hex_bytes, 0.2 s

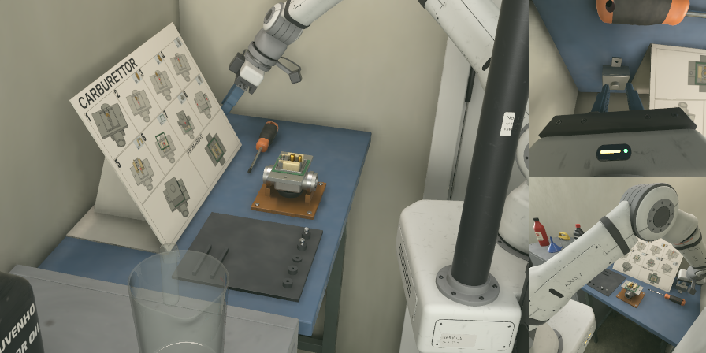R -71 633 1433, -54 84 3, -5 0 -100, 30. Base. Camera 699, 1 49 87, 100 -2 0

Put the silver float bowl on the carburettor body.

7C87E18487D77E67D7BB3800800800
